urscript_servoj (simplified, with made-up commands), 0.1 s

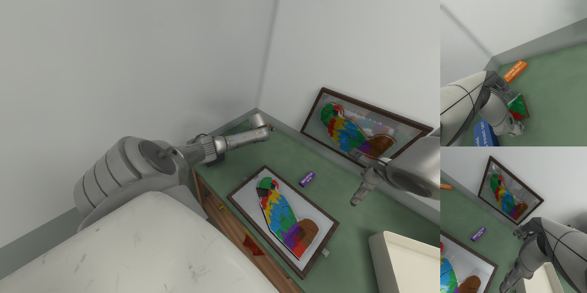R joints 79 41 -64 113 -127 93 -97, 561 -24 305, 0 0 -100, 100 0 0, 104, tips 9 -10 133, 25 112 135, 7 113 135, -11 113 131. L joints 33 34 -28 61 13 -61 62, 746 477 24, 0 0 -100, -79 -62 0, 40, tips 12 -12 134, 16 -89 136, 7 -47 80, -11 -44 72. Torso joints 822. Base. Head 50 47. Camera 108 62 720, 44 52 -73, 77 -64 0
right: servoj([1.3813, 0.7178, -1.1150, 1.9708, -2.2194, 1.6284, -1.6858])
right: rq_move(0)
right: set_thumb([0.009, -0.010, 0.133])
right: set_index([0.025, 0.112, 0.135])
right: set_middle([0.007, 0.113, 0.135])
right: set_ring([-0.011, 0.113, 0.131])
left: servoj([0.5828, 0.5997, -0.4863, 1.0684, 0.2234, -1.0693, 1.0745])
left: rq_move(157)
left: set_thumb([0.012, -0.012, 0.134])
left: set_index([0.016, -0.089, 0.136])
left: set_middle([0.007, -0.047, 0.080])
left: set_ring([-0.011, -0.044, 0.072])
set_torso([0.822])
set_base([0.000, 0.000, 0.0000])
set_head([0.8719, 0.8210])

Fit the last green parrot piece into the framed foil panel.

left: servoj([0.5819, 0.5934, -0.4888, 1.0550, 0.2176, -1.0551, 1.0783])
left: rq_move(184)
left: set_thumb([0.014, -0.021, 0.134])
left: set_index([0.016, -0.080, 0.135])
left: set_middle([0.007, -0.047, 0.081])
set_base([0.000, 0.000, -0.0001])
